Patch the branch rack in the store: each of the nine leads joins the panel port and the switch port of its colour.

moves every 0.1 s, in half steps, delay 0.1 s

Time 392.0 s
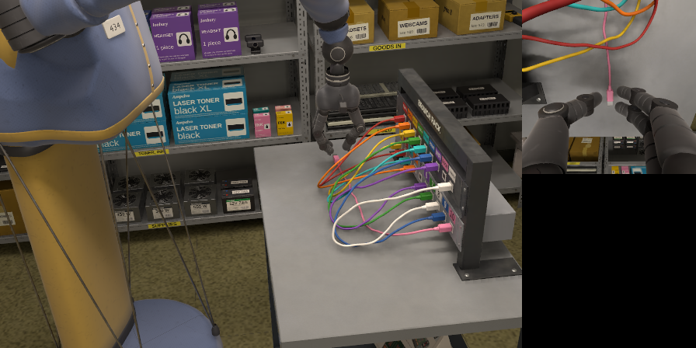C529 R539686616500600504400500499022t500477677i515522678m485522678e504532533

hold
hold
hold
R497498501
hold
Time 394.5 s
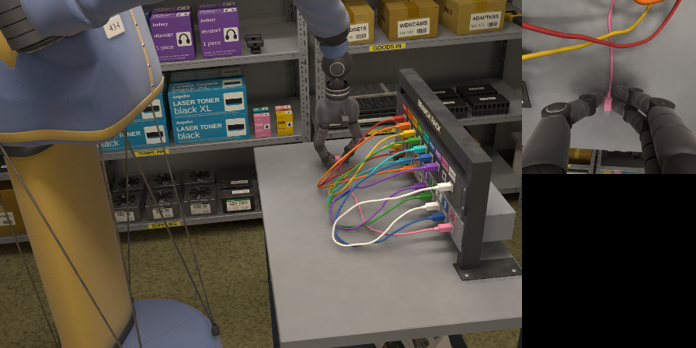C529 R539694616500600503400501492013t500481677i515517678m485515678e506537536

Rt500503499i500499500m500498499
Rt500508497i500497499m500494498
Rt500513495i500495497m500490496
Rt500513495i500493497m500489496
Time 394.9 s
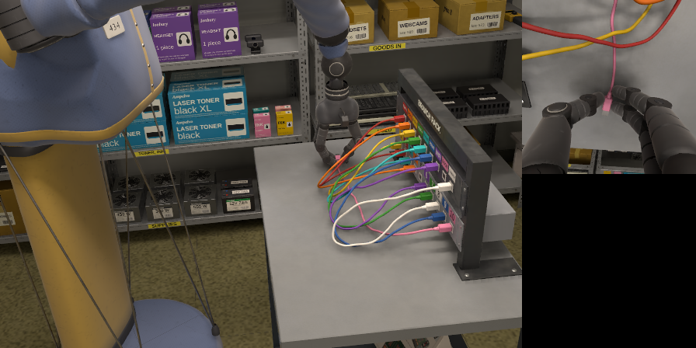C529 R539694616501600503400501492009t500482677i515514678m485514678e506537536

R497504501i500493497
hold
hold
hold
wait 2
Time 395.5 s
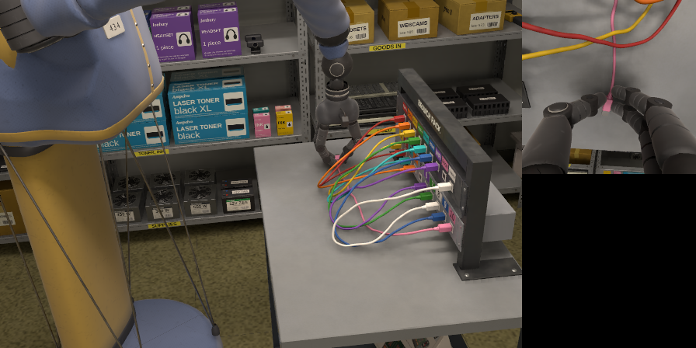C529 R539695616500600504400500492007t500484676i515513677m485514678e506538536

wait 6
R497494501
R496484501
R496462501
R488440498
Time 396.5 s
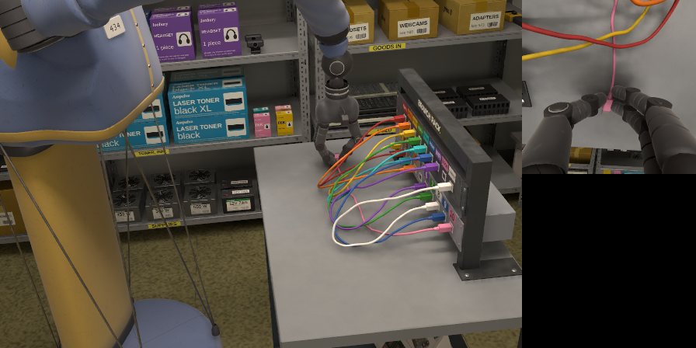C529 R538693616500600504400500492006t500485676i515513677m485514678e506537535

R472426490500502500500
R452428480500506500500e470446463
R432460464499514502500
R417494453499520504500
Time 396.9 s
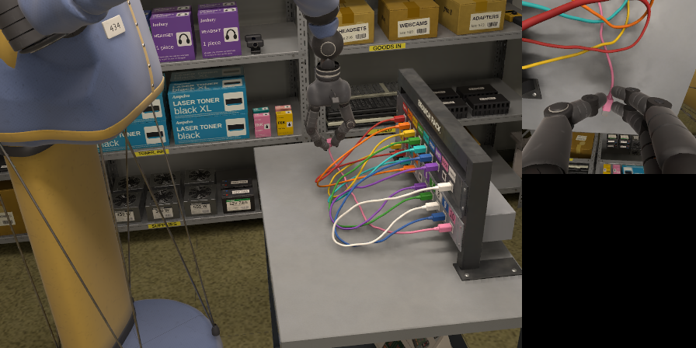C529 R532679613501600504400501495005t500485676i515512676m485514678e501527529

R415510438499524504500
R423506428499526504500e471504423
R430500419499526504500e462498418
R433496416499526504500e456498411
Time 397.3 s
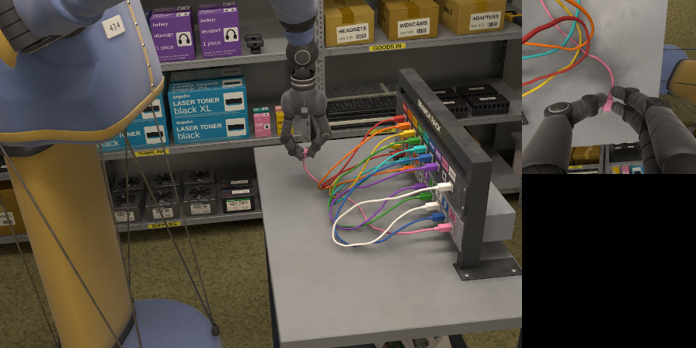C529 R515680599499600504401499513005t500485676i515512676m485514679e495526515

R438492414499526502500e449500407
R443488411499526502500e443494407
R448488409499524504500e436494407
R453482406499524504500e428492406
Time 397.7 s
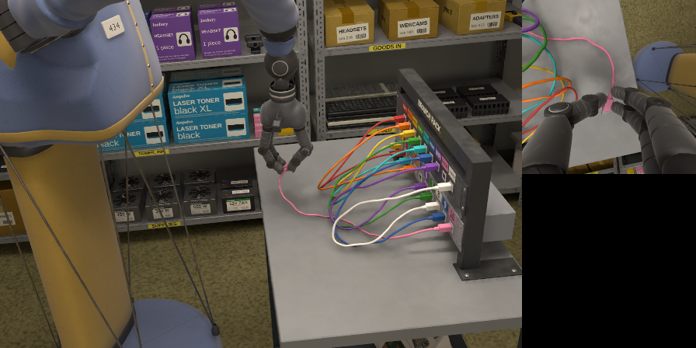C529 R502679580499600504405498531005t500485676i515512676m485514679e484525497

R463476403499526504500e418490405
R474470403499526504500e412486409
R488464403499524504500e409484414
R504456406499524502500
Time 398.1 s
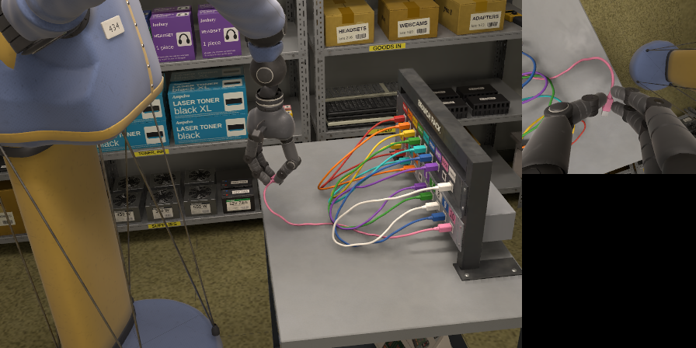C529 R495674560498600505412496548005t500485676i515511676m485514679e467522478

R523448413499526502500e407518414
R536446417499526502500e414556410
R549444424499526504500e430570419
R558442429499526502500e452540454
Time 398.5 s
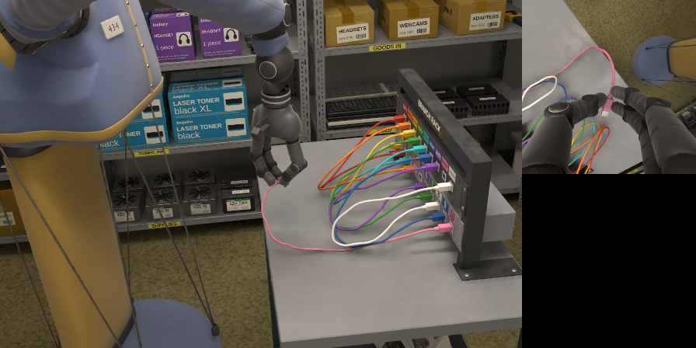C529 R500664541498600506422494563005t500485676i515511676m485514679e448525460

R567444440499526502500e472506482
R576444450499524502500e490488499
R584452457499524502500e508488509
R592458465499526502500e524492517
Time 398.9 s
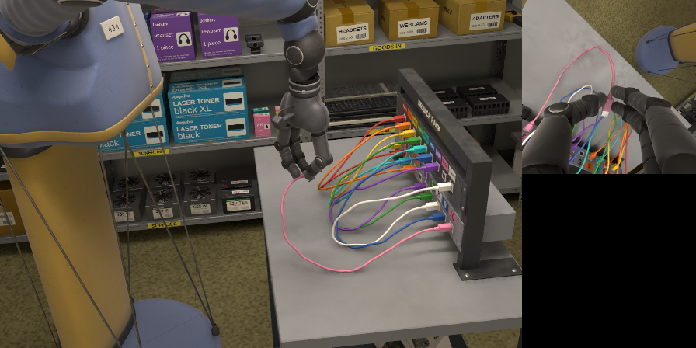C529 R515653528497600508435492576005t500485676i515511676m485514679e440529454

R598470478500526500500e538494525
R602480490500526500500e552498534
R605488502500524500500e564504543
R606494512500524500500e569510546
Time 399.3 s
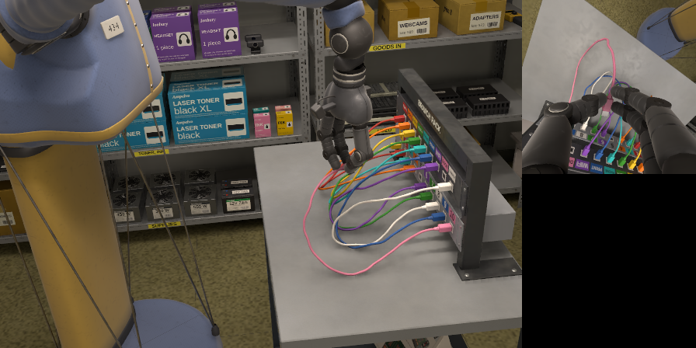C529 R535648523497600509451490587005t500485676i515511676m485514679e448527459

R606500517500526500500e572516550
R602506515500526500500e570522549
R592516514501526498500e565530545
R578528512501524498500e555536537
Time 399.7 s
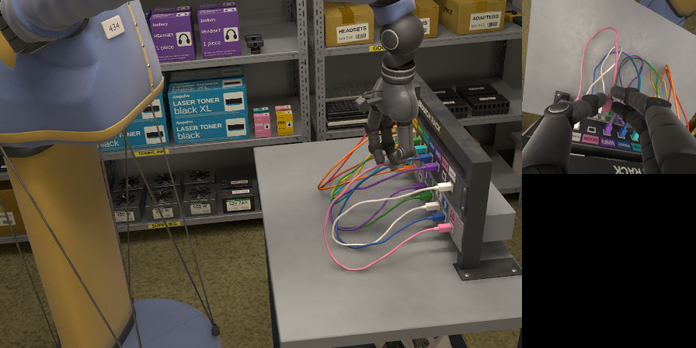C529 R558649525497599511468489594005t500485676i515511676m485514679e463529470

R559534507501522498500e540538524
R539534505501520498500
R520530504501516498500
R511522504499510497500
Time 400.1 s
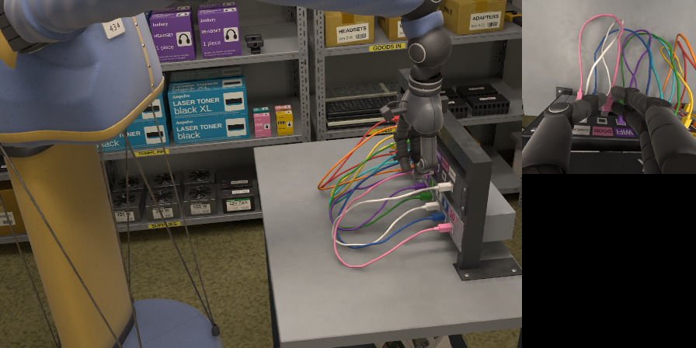C529 R569656526499599512483488598005t500485676i515511676m485514679e472535476

R505512504
hold
R501498504
hold
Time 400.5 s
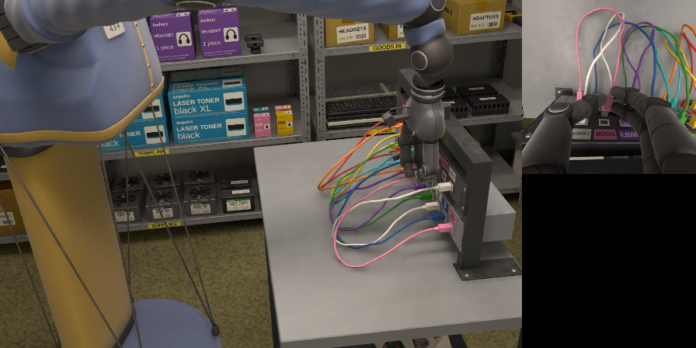C529 R571659526500599511485489598005t500485676i515511676m485514679e474538476

hold
hold
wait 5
R503496499506492500500
R508496496513486500500
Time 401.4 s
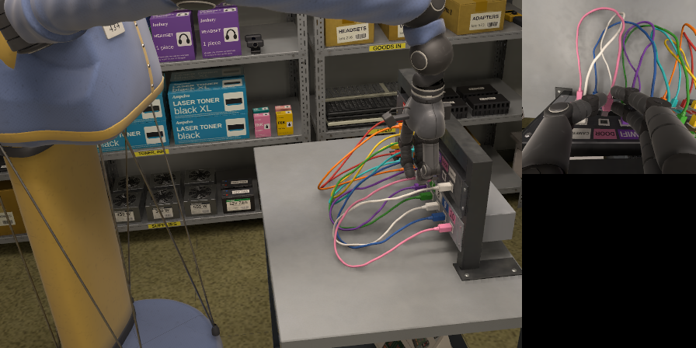C529 R571659526500599512485488598005t500485676i515511676m485514679e474538476

R510498495514482503500
R509498497514482503500
R510498501
R508498503
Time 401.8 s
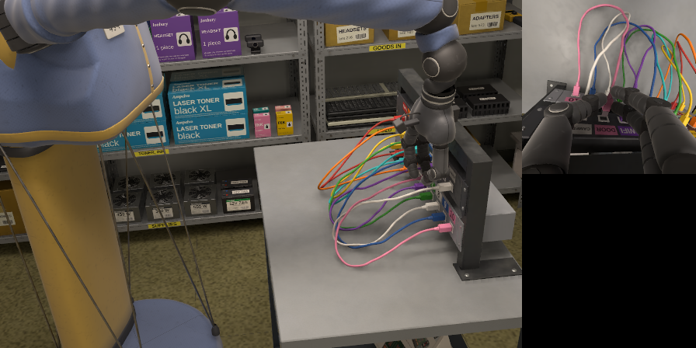C529 R573659525497598521473479594005t500485676i515511676m485514679e474540476

R507496504
R505496504
R505496504496500499500
R505498504
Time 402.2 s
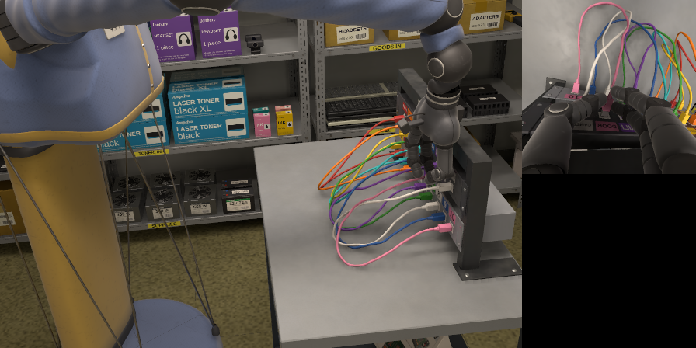C529 R575659525497598521473479594005t500485676i515511676m485514679e475540477

R505496504496500501500
R505496504496500501500
R503496503496500499500
hold
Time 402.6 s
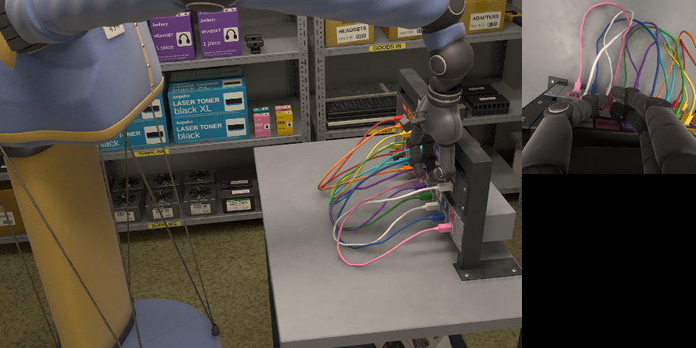C529 R576659525496598518473481594005t500485676i515511676m485514679e477540479

hold
R503496503t500512495i500494498m500487495
R507496504t500513495i500493498m500486495
R511496504499500496500m500486494
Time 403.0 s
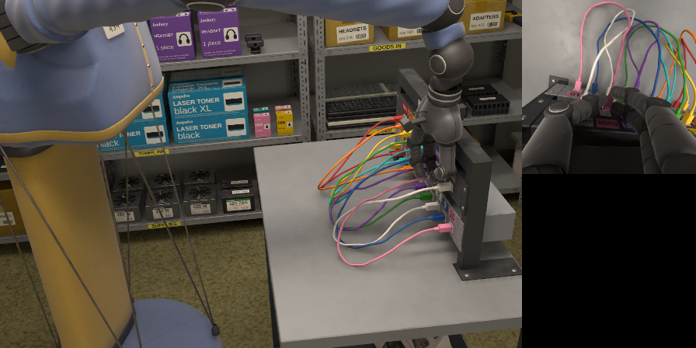C529 R576659525497598518473482594005t500486675i515511676m485515679e477539480

R513496504500500494500i500492497m500485494
R513498504501500492500t500513494
R517498506501500490500
R520498504499500489500
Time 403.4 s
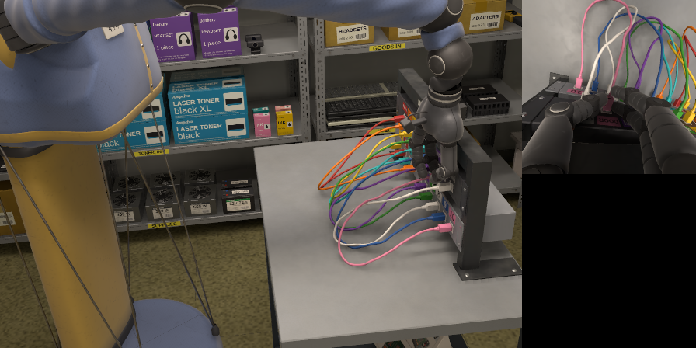C529 R578659525500598518472482594004t500487675i515511676m485515679e477540479

R520496504499500489500
R521496505
R521498505e503502503
Re504500506
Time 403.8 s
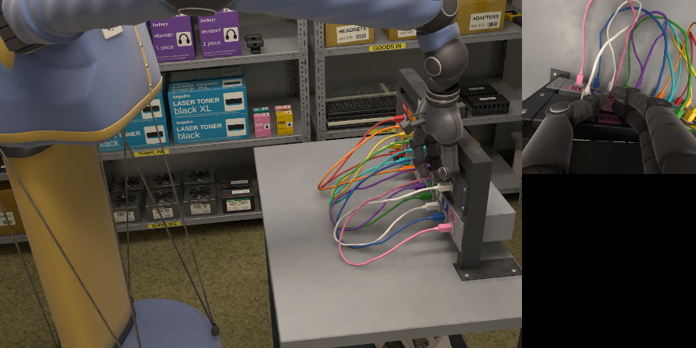C529 R578659525503598518471484594004t500487675i515513676m485515679e475541477

hold
R509498505
R499498504
R494498504
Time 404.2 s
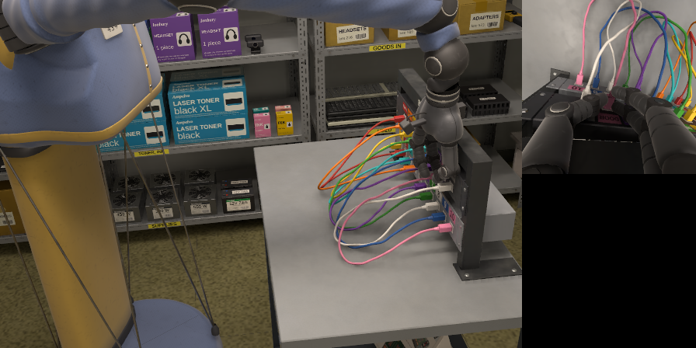C529 R578659525504598518471484594004t500487675i515513676m485515679e475540478

R491498503
hold
hold
R494498504
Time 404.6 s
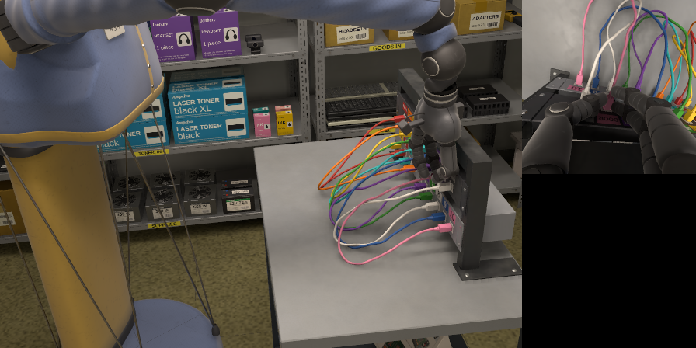C529 R578659525505598518471484594004t500486675i515512676m485515679e474540476

Rt500508497i500496499m500490496
Rt500498500i500504501m500500498
Rt500492501i500510502m500506499
Rt500491501i500511502m500507499
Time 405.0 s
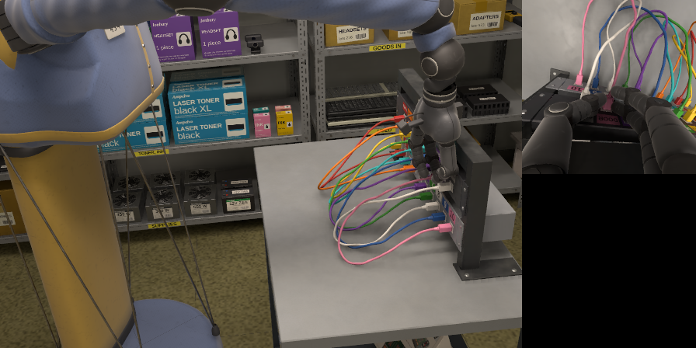C529 R578659525505598518471484594007t500484676i515513676m485515678e473540475

Rt500492501i500510502m500507500
Rt500492501i500503500m500503500
Rt500492501
Ri500499500
Rt500492502
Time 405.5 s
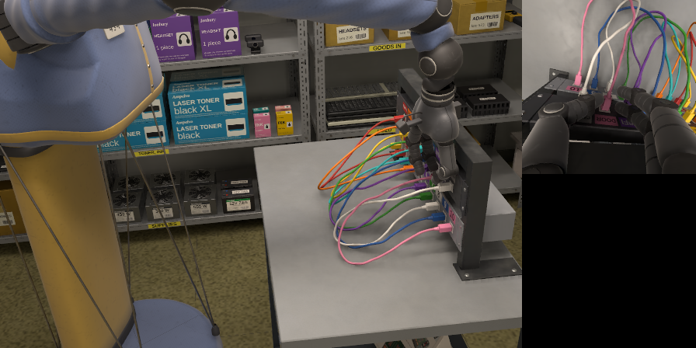C529 R577658526505598518471484594020t500480675i515522678m485522678e473540475

R499498497t500491502
R497490497t500491503
R492480497t500490503
R484462497t500491503
R473446499500502500500
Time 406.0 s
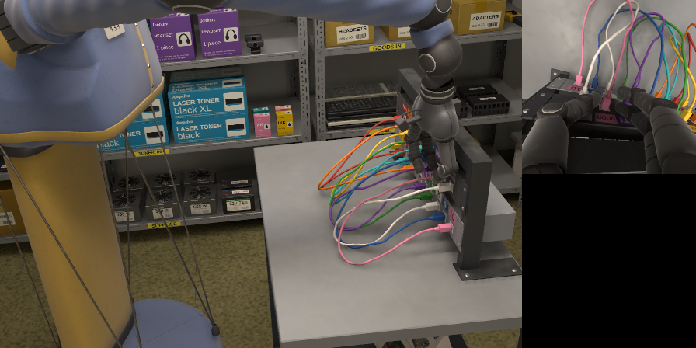C529 R577657526505598518471484594023t500476676i515522678m485522678e472539475

R446440511501504498500t500497501e459470471
R420448524499504496500t500505499e443472457
R403456537496508492500t500506498e434480450
R400466547493512489500t500505499e436490451
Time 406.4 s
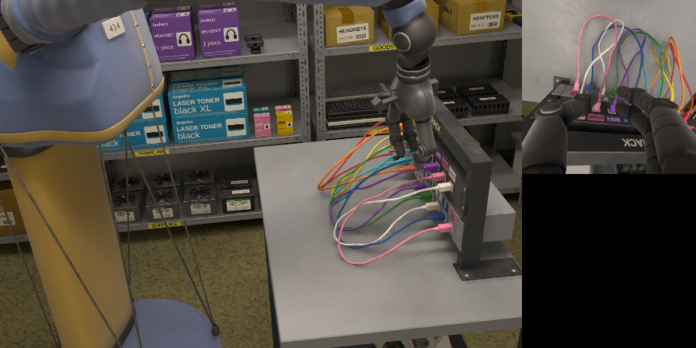C529 R564646528509598517473486595027t500473678i515522678m485522678e463532468

R400472553494514487500t500503499e439490456
R402474552494516485500e444488464
R408474549494516487500t500501500
R417476546492516487500
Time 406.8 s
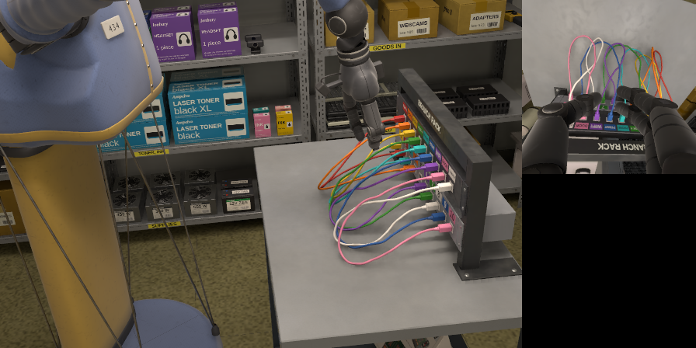C529 R544640538521597511483493598023t500477676i515522678m485522678e449529460

R432482538493514489500
R445488532495512490500e489486501
R463490523496510494500e495486503
R473492516497506497500
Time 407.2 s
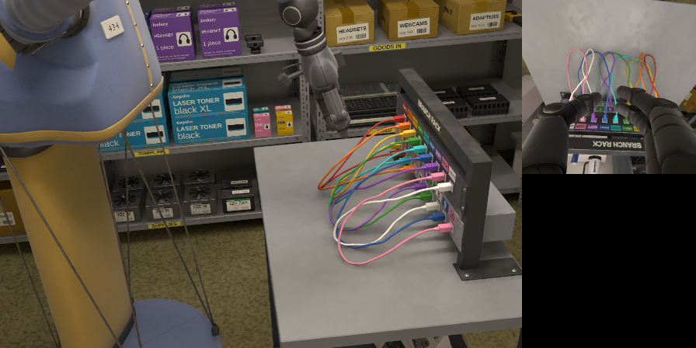C529 R532637545530595504492499600022t500477677i515522678m485522678e445525458

R484494509498502499500
R492496506
hold
hold
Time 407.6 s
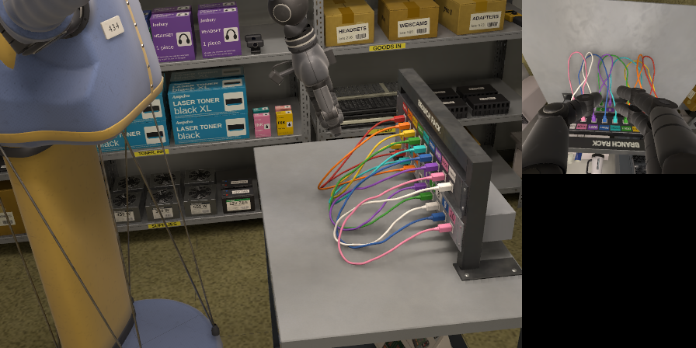C529 R529636546531595502494500600022t500477677i515522678m485522678e445524459

R499496504
hold
hold
hold
